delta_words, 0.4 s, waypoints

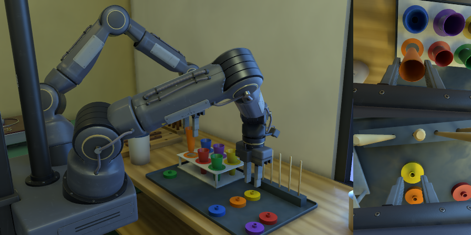R 221 519 1038, 0 100 0, 58 0 -81, 30. L 38 429 1277, 0 100 0, 59 0 -81, 42. Base. Camera 1380, -1 28 96, 100 4 0

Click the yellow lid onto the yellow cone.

R left 1 down 28 tipaway 0 L down 43 near 1 tipaway 0 close 5 B500500500
